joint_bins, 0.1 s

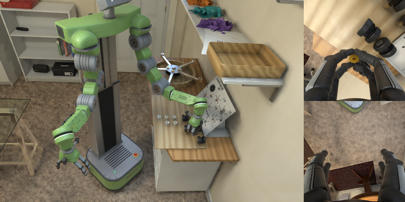R joints 52 -22 79 53 124 143 41, 325 -512 975, 0 0 -100, 86 52 0, 126, tips 18 -74 147, 18 74 147, -18 74 147, -18 -74 147. L joints 2 25 14 64 134 128 37, 594 212 892, 1 0 -100, 8 100 0, 0, tips 19 5 146, 18 -7 146, -18 -7 146, -18 6 146. Torso joints 785. Base. Camera 985 -735 1978, -48 59 -65, 73 68 7

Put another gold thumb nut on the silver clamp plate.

128 128 128 128 128 128 128 255 128 128 128 128 128 128 128 128 128 128 128 128 128 127 132 129 123 136 123 0 128 128 128 128 128 128 128 128 128 128 128 128 128 128 128 128
